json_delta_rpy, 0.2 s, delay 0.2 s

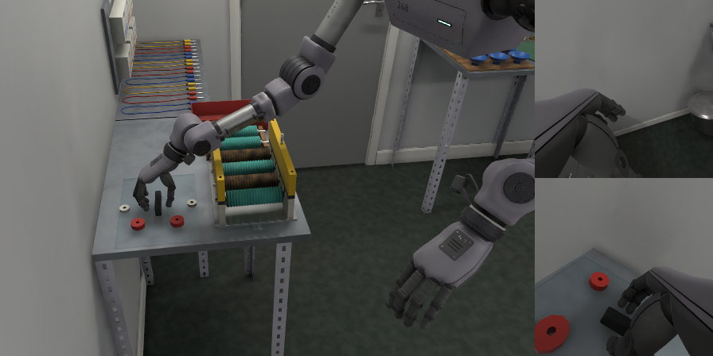R 608 -299 18, 5 18 -98, 96 -27 0, 43, tips 15 18 124, 23 76 125, 5 75 125, -13 75 121, -34 75 109. L 355 387 235, 0 0 -100, -100 0 0, 96, tips 15 12 123, 26 -105 124, 5 -106 125, -16 -106 122, -40 -102 103. Base. Camera 840 729 836, -39 -71 -58, -88 47 2

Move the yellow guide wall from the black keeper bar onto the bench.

{"right": {"position": {"x": 0.0, "y": 0.0, "z": 11.2}, "grip": 0.46}}
